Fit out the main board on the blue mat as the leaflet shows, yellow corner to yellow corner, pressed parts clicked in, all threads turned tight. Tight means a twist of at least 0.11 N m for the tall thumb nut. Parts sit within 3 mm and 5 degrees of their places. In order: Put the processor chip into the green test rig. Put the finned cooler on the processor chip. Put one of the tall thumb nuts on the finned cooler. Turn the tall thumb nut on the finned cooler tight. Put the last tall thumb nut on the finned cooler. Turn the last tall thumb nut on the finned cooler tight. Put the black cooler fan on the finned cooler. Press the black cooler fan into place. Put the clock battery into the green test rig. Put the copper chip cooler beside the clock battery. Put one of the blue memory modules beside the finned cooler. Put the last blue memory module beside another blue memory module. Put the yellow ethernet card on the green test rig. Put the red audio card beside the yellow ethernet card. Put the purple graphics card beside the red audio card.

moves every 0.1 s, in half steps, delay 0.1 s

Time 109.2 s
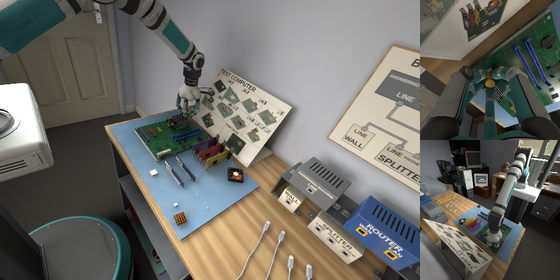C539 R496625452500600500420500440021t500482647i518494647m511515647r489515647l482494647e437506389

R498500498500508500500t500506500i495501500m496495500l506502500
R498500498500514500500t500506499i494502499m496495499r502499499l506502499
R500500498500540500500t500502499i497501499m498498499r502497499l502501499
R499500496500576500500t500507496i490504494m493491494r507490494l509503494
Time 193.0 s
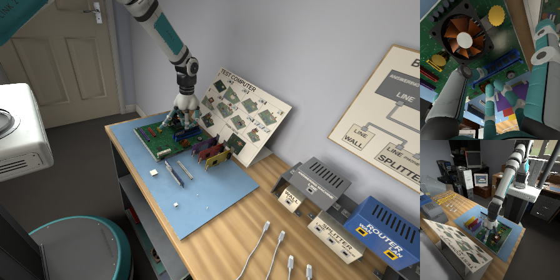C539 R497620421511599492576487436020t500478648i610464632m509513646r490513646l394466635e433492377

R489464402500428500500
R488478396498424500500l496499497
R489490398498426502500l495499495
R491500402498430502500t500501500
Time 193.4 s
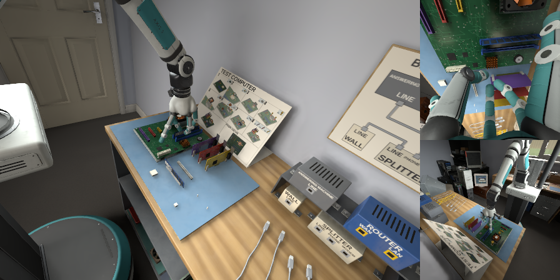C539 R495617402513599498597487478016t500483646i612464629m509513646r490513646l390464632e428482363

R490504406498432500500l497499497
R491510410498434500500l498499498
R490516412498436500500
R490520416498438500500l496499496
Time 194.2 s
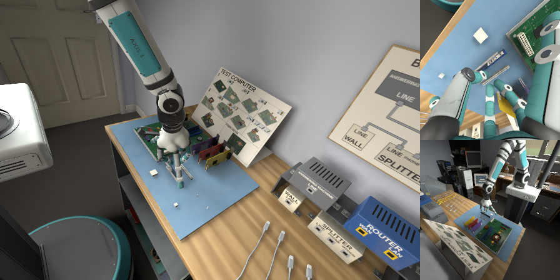C539 R492626369510599508580487559016t500484647i612464629m509513646r490513646l389465631e431479348

R498516492l497498497
hold
hold
Rl499500499
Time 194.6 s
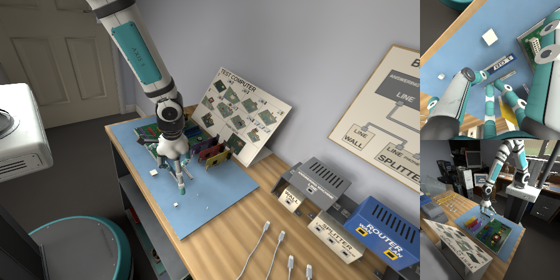C539 R492628368509599507578488561016t500484647i612464629m509513646r490513646l387463629e433481348

hold
hold
hold
R500512498502498500500
R500524498
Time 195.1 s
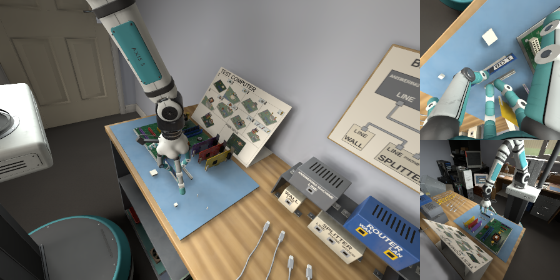C539 R492629368509599508578488562016t500484647i612464629m509513646r490513646l387463629e434481348

R500526498
R498520498
R498510498500500498500
hold
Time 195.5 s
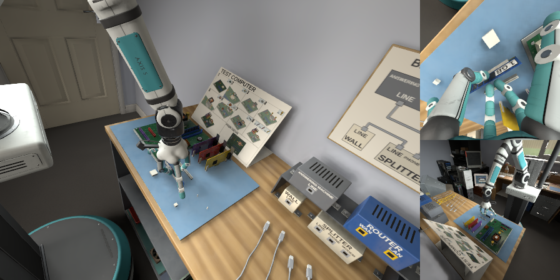C539 R492634368510599508578488562016t500484647i612464629m509513646r490513646l387463629e437483349

hold
Rt500502500m499499500r501499500
Rt500505500m497496500r503497500
hold
Rt500505500m497496500r503496500
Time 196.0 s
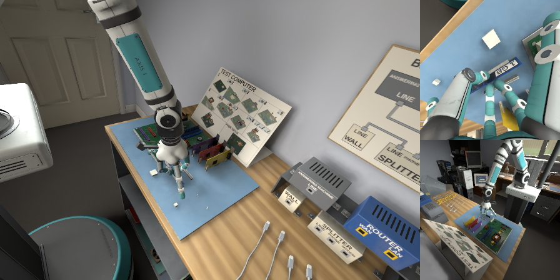C539 R492634368510599508577487562011t500487647i612464629m508511647r492512647l387463629e437483349

Rt500505500m497496500r503496500
Rt500505500m497496500r503496500
Rt500505500m496495502r504496500
Rt500500499m499499499r505494502
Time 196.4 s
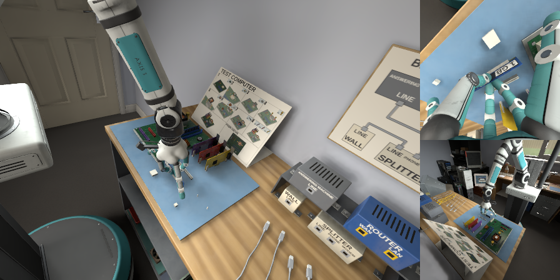C539 R492634368510599508577487562004t500491647i612464629m507508648r493509648l387463629e437483349

Rt500508495i499500501m494492494r506493495l502501502
Rt500516489i495501505m490487487r510487488l505502505
Rt500522484i494502505m486483484r513483481l506502505
Rt500521485i494502505r512484484l506502505
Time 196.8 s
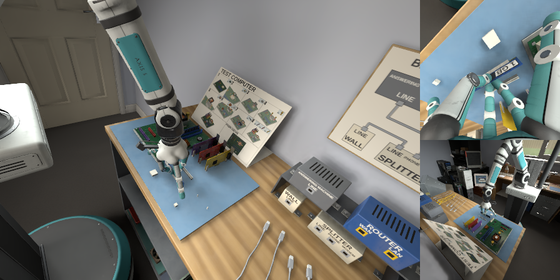C539 R492634368510599508577488562001t500494646i609465632m505507647r494508648l391465633e437483349

Rt500520486i494502505m488482486r513483485l506502505
Rt500519487i494502505m488482486r513483486l506502505
Ri494502504l506502505
Ri494502504l506502504
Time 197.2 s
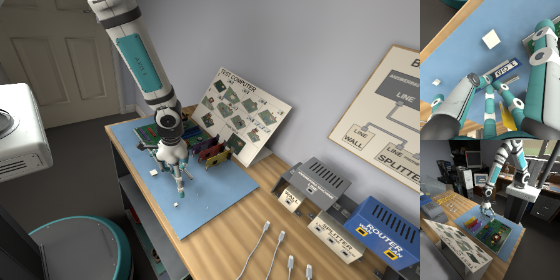C539 R492634368510599508577487562001t500494645i603467637m505508647r494508648l396467637e437483349

R500484500i494502504l503501502
R500466502500496500500i493502504
R501446516500484500500r513484486l503501501
R506434536500470502500
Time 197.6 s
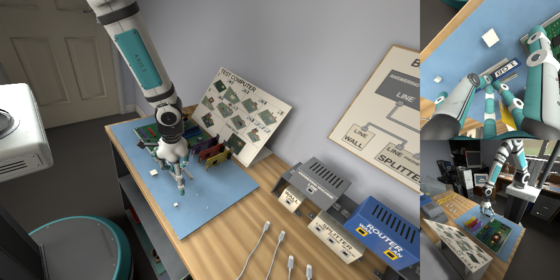C539 R492629368510599508576488564001t500494645i596469642m505508647r494508648l401468640e432480349

R511434563502448502500i496501502m487481485l504501502
R516442586502430502500r512484487l505501503
R519454598502418502500i497501501l506502503
R522468602501414504500
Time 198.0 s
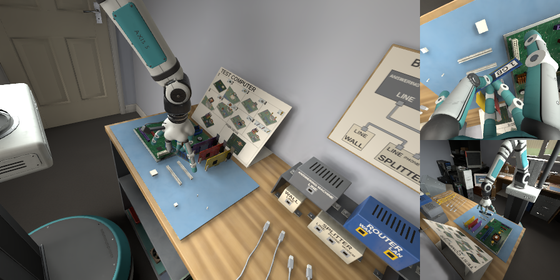C539 R495616384505599512544488589001t500494645i591470644m505508647r494508648l406469643e428479352

R522482604501414504500i498501501
R520492604503412503500
R520504604503414503500
R519518598500418502500
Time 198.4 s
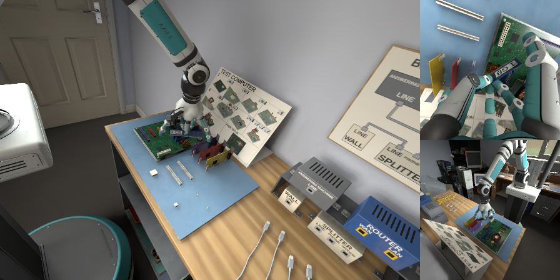C539 R499614409493599511474488596001t500494645i589471645m505508647r494508648l410471645e436487363

R515536581500432502500
R511546559502450502500
R505542532502472500500
R502532512502488500500t499519487r512485488l501500500
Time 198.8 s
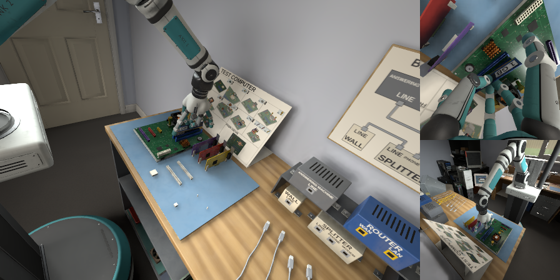C539 R502621422488599507441487579001t500494645i589471645m505508647r494508648l410471645e442498373

R500516500
hold
hold
Rt499519487m486480484
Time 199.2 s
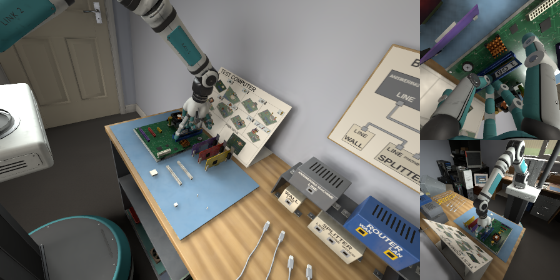C539 R502625423488599507438487578001t500495645i589471645m505508647r494508648l411471645e443499374

hold
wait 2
R502500498
hold
hold
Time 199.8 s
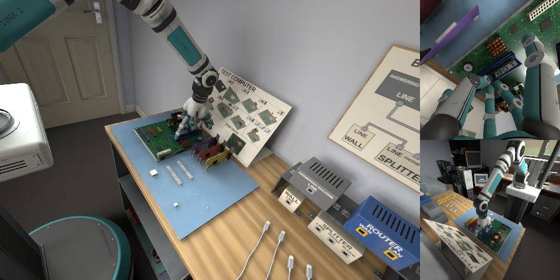C539 R502625423488599507439487578001t500495645i589471645m505508647r494508648l411471645e444499374

Rt499519487m486479483r512486489
Rt499519487
Rt499519487
Rt499519487
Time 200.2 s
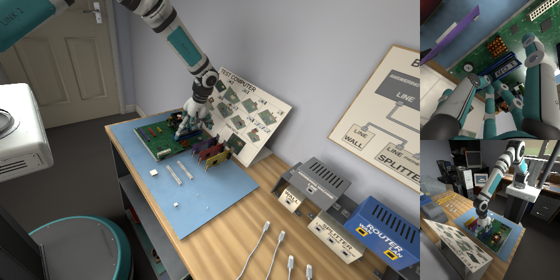C539 R502625423488599507439487578001t500495645i589471645m505508647r494509648l411471645e444499374

Rt499519487
Rt499519487
Rt498519487
Rt498519486m486479482
Rt498519486r512486489
R500498498500502500500t498519486
R500500498502502500500t498519486
R500502498502502500500t498519486
R500506498t498519486
R500508498t498519487
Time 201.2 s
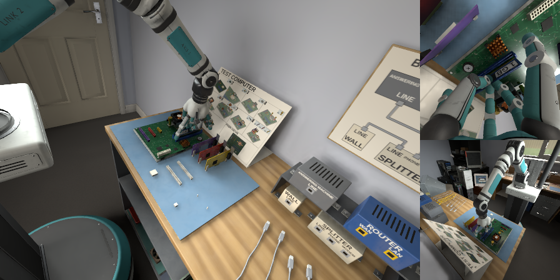C539 R502626423488599508440486578001t500495645i589471645m505508647r494509648l411471645e444499374

R500510498t498519487
R500510498t498519487m485478482
R498510498t498519486r512487489
R500510500t498519486
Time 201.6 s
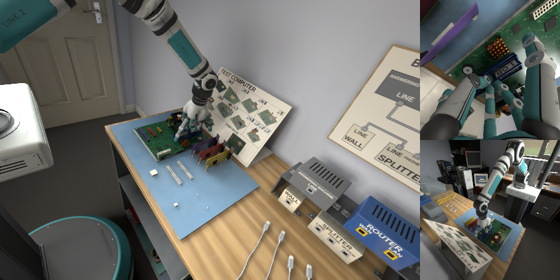C539 R502628423488599508440486579001t500495645i589471645m505508647r494509648l411471645e444500374

R500514500t498519486m485478481r511487490
R500514500t498519487
Rt498519487
Rt498519487
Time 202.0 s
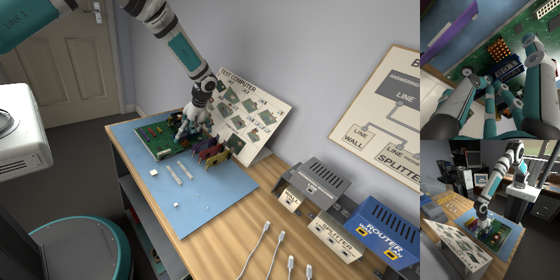C539 R502630423488599508440486578001t500495645i589471645m505508647r494509648l411471645e445501375

Rt498519486
Rt498519486
R500506498t498519486
R498512498t498519486
R498518498t498519487
R497522497t498518487
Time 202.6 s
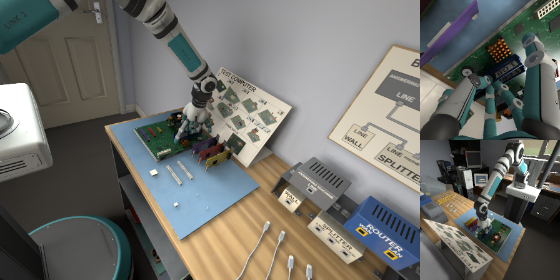C539 R502630423488599508440486578001t500496645i589471645m505508647r494509648l411471645e445502375

R495524497m488482486r513482485
hold
R497514497
R498504498
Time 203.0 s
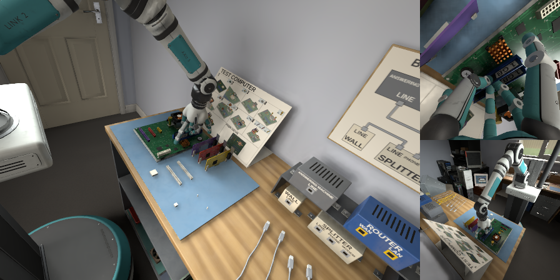C539 R502631423488599509440486578001t500496645i589471645m505509647r494509648l411471645e446502375

R498496498
R500496498
hold
hold
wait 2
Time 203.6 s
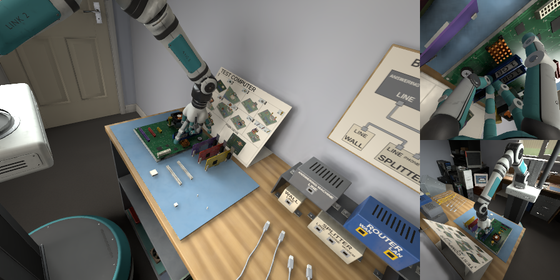C539 R502631423488599508440486579002t500495645i589471645m506509648r494509648l411471645e445502375

Rt500514491m491487491r509487490
Rt500504498m497496498r503496498
Rt500499500m500501500r500501500
hold
Rt500499499m500500499r500500499
Rm501500499r500500499
Rt500497499i502499499m501501499r499501499l498499499
Rt500497500
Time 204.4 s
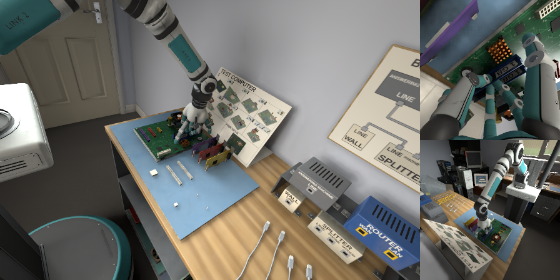C539 R502631423488599508440486579006t500492645i589471645m507511647r493511648l411471645e445502375

Rr498502500
hold
hold
Rr498502500
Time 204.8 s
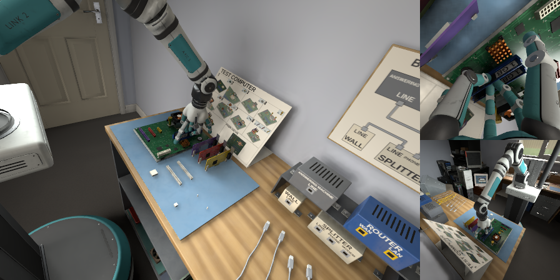C539 R502631423488599508440486579009t500490645i591470645m508512647r492511647l410471644e445502375

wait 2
R498496498m501501500r498503501
R498484498t500496501i509497495m502502500r497505501l491497495
R500470498500504500500t500495501i513496492r497504501l485495491
R506456491500522500500t500495501i517495488r499501500
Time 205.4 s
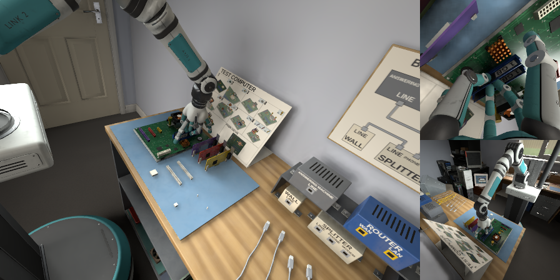C539 R502628423488599508441486579015t500487646i597468641m509513647r489515647l403468641e444500374

R514448481500542500500m501500500r501498500l489497492
R522448471502566500500i510497492r502498499l491497493
R529454463502586500500
R534464458502598500500l495498496
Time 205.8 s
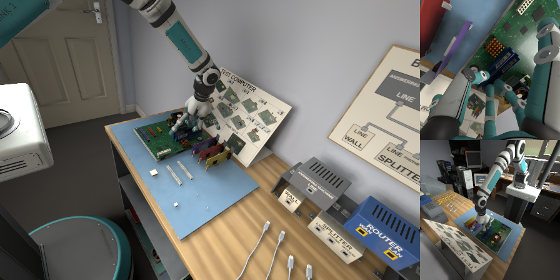C539 R506619419492599513473486595016t500484646i610465632m510513647r490514647l391465632e441493368

R534472458500600498500i502499498l497499498
R532480458500600498500
R532482460500600498500
R532488460500598498500
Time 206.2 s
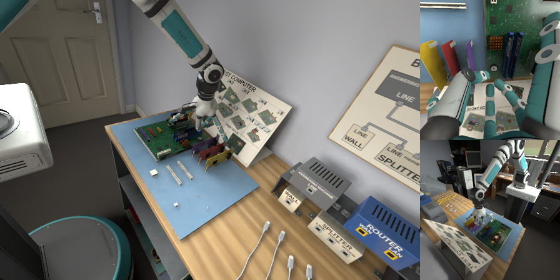C539 R515613409505599514552485584016t500484646i612464629m510513647r491513647l388463630e439489363

R531490463500594498500l499500499
R529494463500594498500
R529496463500594498500
R531498465498592498500
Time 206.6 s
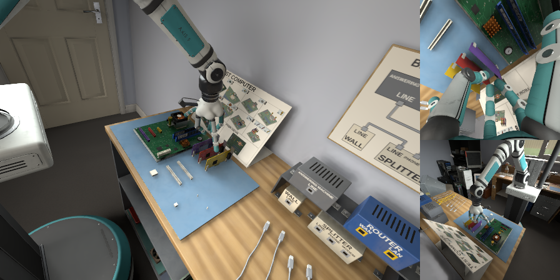C539 R522612402514599507594485531016t500484646i612463629m510513647r491513647l389464631e439489361

R531500465498592498500
R531504465498594498500
R533508462498596498500
R531514463498592498500
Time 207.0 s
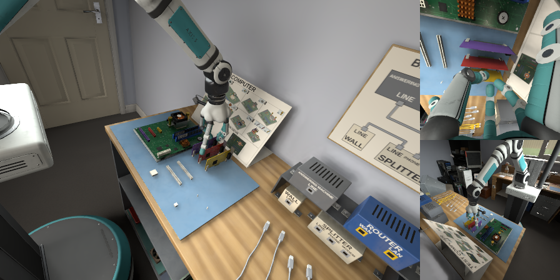C539 R529613394515599495592484465016t500484646i612463629m510513647r491513647l389464631e444493362

R528520468500584498500
R523524475500568500500
R515524483500544500500
R506522491500522500500
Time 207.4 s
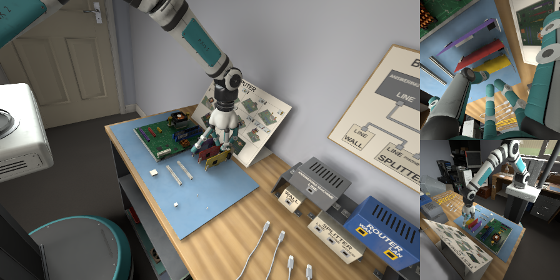C539 R534618388510599488564484425016t500484646i612463629m510513647r491513647l389464631e450499362

R501510494500508498500
hold
R498498498500500500500
hold
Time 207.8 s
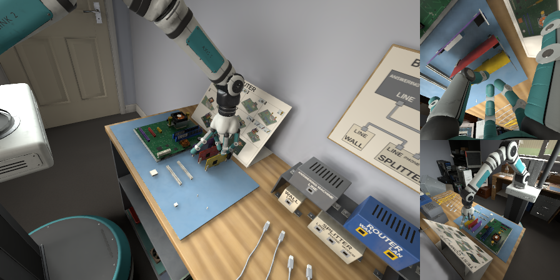C539 R534620388510599487561483423016t500484646i612463629m510513647r491513647l389464631e450500363

hold
hold
hold
R498506500
R500514500
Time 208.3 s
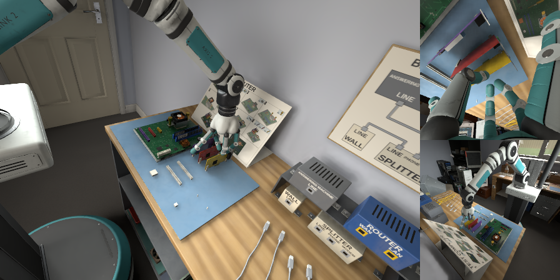C539 R534620388510599487561484423016t500484646i612463629m510513647r491513647l389464631e451500363

R500522500
R500522500
R498518500
R498514498
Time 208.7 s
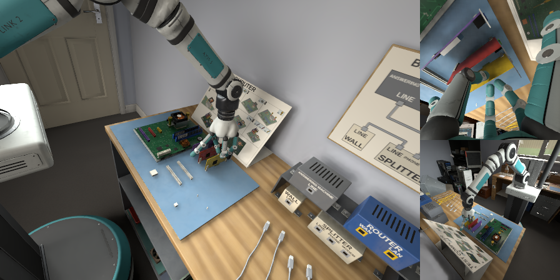C539 R534625388510599487561484423016t500484646i612463629m510513647r491513647l389464631e452503364

hold
hold
hold
Rt500503500m497496499r502497500
Rt500505500m496495499r503496500
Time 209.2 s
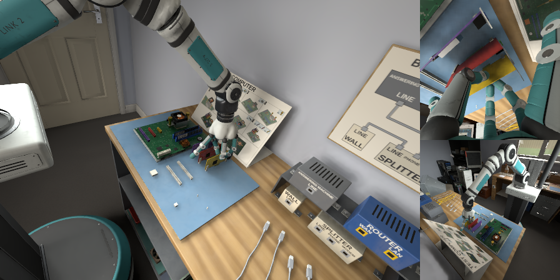C539 R534626388510599487561484423015t500485646i612463629m509513647r491513647l389464631e452503364

Rr503496500
Rt500505500m497496500r503495500
Rt500505500m497496500r503495500
Rt500505500m496496500r504495500
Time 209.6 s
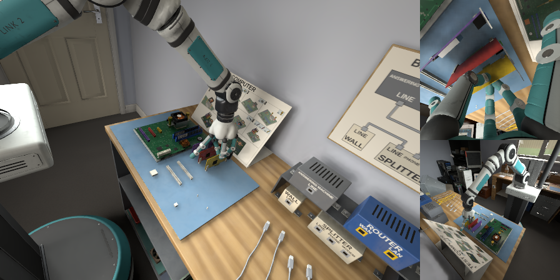C539 R534626388510599487561484423004t500491647i612463629m507508647r493509648l389464631e452503364

Rt500505500m495495502r505494501
Rt500507495i499501502m494494495r506493495l499500499
Rt500514489i496501503m490488488r510488488l502501502
Rt500520484i494502505m487484482r514483482l505502504
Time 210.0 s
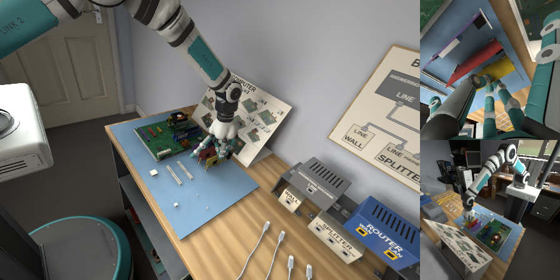C539 R534626388510599487561484423000t500493646i612464630m506506649r494506648l390464632e452503364

Rt500519486i494502505m488485485r513484485l507502506
Rt500518488i494502505m487484487l507502506
Ri494502505l506502505
Ri494502504r513483486
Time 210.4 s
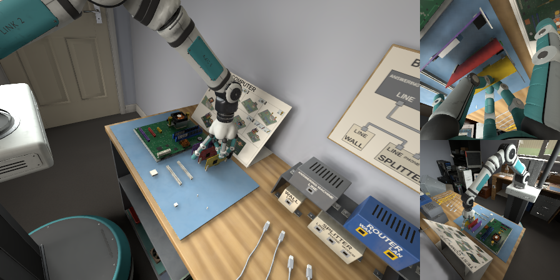C539 R534626388510599487561484423000t500495645i603467637m506507647r494507647l398467638e452503364

Ri494502504
R500490498i494502504l502500501
R500478498i493502504
R500462498i493502504
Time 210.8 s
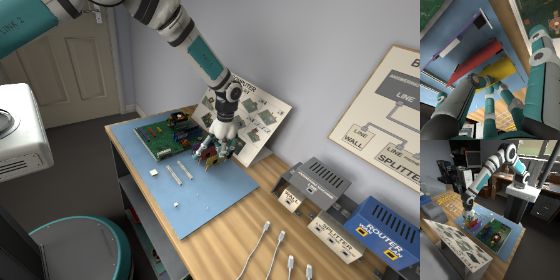C539 R534624388510599487561484423000t500495645i597468641m506507647r494507647l401468640e452502363

R498454498i493502504l502501501
R496442501500498500500i494502503l503501502
R493428504500496500500l504501502
R480422510500488500500l504501502
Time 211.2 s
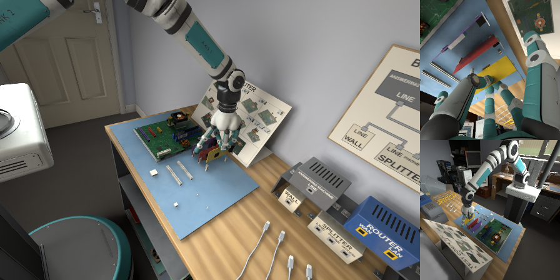C539 R533610389511599488563483424000t500495645i589471645m506507647r494507647l404469642e447496362

R457428521498474500500
R434440536498458500500m488484487l503501502
R414454549500442500500l503501502
R399472556500434500500
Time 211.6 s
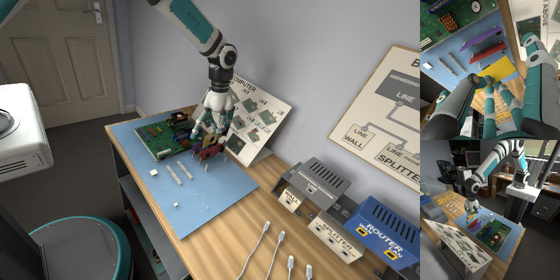C539 R518599397515598491585483450000t500495645i589471645m506507648r494507647l407470644e435485361

R394486559500432500500r513482485l501500500
R394498559500430500500
R394508559500430500500
R396518559500430500500m488485487l502501500
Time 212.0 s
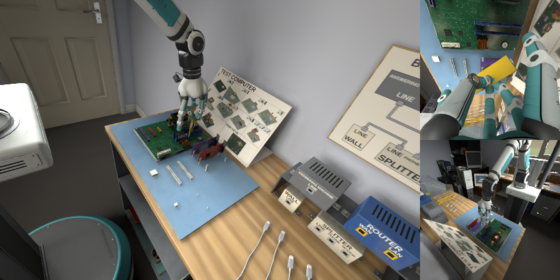C539 R496599411519598499598481499000t500495645i589471645m506507647r494507647l408470644e421477361

R396526557502430500500
R399536556502432502500
R403546553500436502500
R416554546500444500500
